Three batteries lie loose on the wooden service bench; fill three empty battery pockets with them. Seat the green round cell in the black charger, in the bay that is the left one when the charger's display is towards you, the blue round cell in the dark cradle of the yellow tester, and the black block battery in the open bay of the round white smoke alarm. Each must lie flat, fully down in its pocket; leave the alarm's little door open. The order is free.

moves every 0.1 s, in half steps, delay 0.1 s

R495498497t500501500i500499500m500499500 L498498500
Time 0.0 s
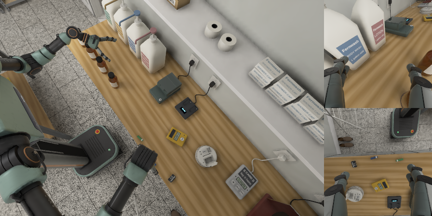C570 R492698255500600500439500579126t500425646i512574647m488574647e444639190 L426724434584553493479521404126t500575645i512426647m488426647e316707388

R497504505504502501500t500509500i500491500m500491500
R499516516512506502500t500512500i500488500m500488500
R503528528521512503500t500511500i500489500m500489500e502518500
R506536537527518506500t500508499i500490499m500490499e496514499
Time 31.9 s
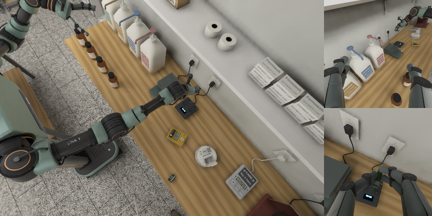C570 R557708354556571543580467450005t500490644i512511644m488514645e456674288 L413664428590544493482522404126t500575645i512426647m488426647e300688413

R495548497e500542502 L497548496e506552497
R495542497e500540502 L497542496e508550499
R497538496e500536502 L498540498e508548499
R497542496e500536502 L497542496e508548499
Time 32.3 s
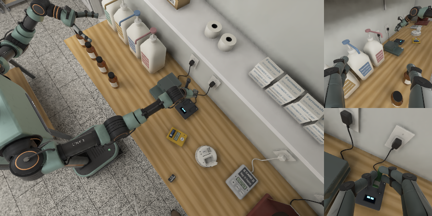C570 R557717354556571543580467450005t500490644i512511644m488514645e456682288 L413674428590544493482522404126t500575645i512426647m488426647e299695413

R497540496e500538502 L497542496e508548499
R497542496e500540502 L497542496e508550499
R497540496e500540502 L498540498e510550498
R497544496e500540502 L498544498e508552499
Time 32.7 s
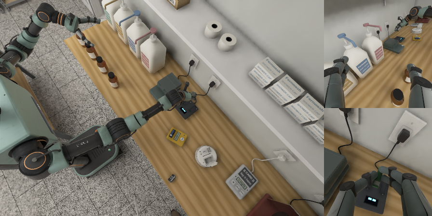C570 R557726354556571543580467450005t500490644i512511644m488514645e456691288 L413683428590544493482522404126t500575645i512426647m488426647e299705413

R497546496e500542502 L498548498e508552497
R497546496e500542502 L497546496e506552499
R497544496e500542502 L497544496e508552499
R497542496e500542502 L497542496e510552498
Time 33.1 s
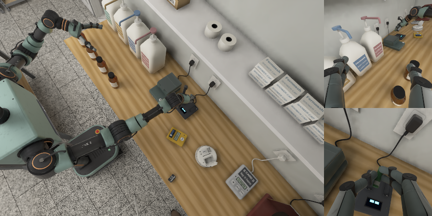C570 R557736354556571543580467450005t500490644i512511644m488514645e456701288 L413693428590544493482522404126t500575645i512426647m488426647e299714413

R497540496e500540502 L500542498e510552498
R497536496e500538502 L500538498e510550500
R497530496e500536502 L498530498e512546502
R497518496e500524502 L497518496e511532502
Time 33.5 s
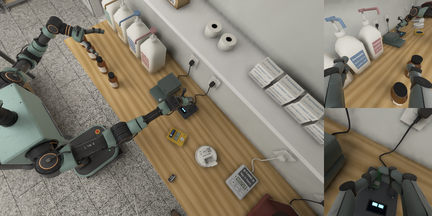C570 R557746354556571543580467450005t500490644i512511644m488514645e456710288 L413702428590544493482522404126t500575645i512426647m488426647e300724413

hold
hold
hold
L498500498
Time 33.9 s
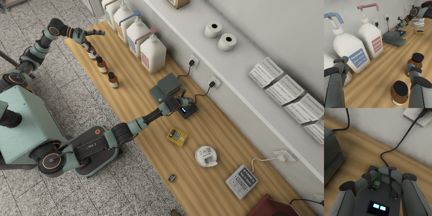C570 R557748354556571543580467450005t500490644i512511644m488514645e456714288 L413704428590544493482522404126t500575645i512426647m488426647e300728413

hold
R498500498
R495502497
R491504497500498498500
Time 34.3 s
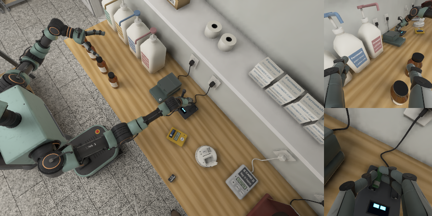C570 R557748354556571543580467450005t500490644i512511644m488514645e456713288 L413705428590544493482522404126t500575645i512426647m488426647e301728413

R491508495
R493508495500498500500
R495508497
R495508497
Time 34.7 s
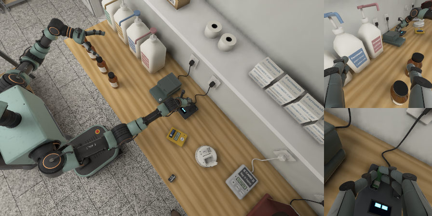C570 R556750354555571544581466452005t500490644i512511644m488514645e455716287 L413705428590544493482522404126t500575645i512426647m488426647e301728413

R495508497
R497506496
R498506498
R498506498
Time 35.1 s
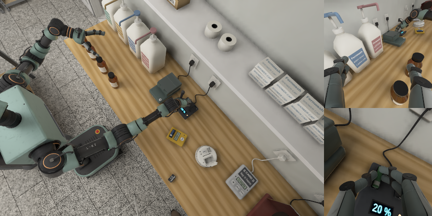C570 R556752354555571544581467452005t500490644i512511644m488514645e455717287 L413705428590544493482522404126t500575645i512426647m488426647e301728413

R497506496
R497510496
hold
R498496498
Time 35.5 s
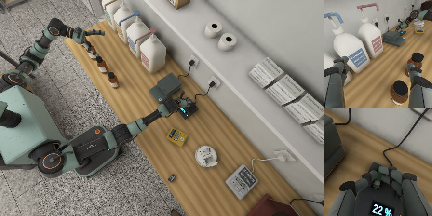C570 R556753354556571544581466452005t500491643i512511644m488515646e455717287 L413705428590544493482522404126t500575645i512426647m488426647e301728413

hold
hold
hold
R497498496
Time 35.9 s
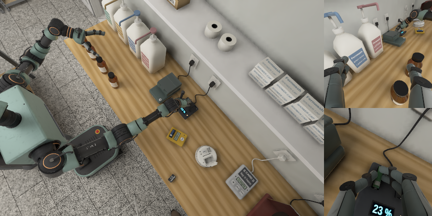C570 R556753354555571544581467452005t500491644i512510644m488514646e455717287 L413705428590544493482522404126t500575645i512426647m488426647e301728413

hold
Rt500502499m500496499
R497496496t500499500m500499500
Rt500498500i500502500m500502500
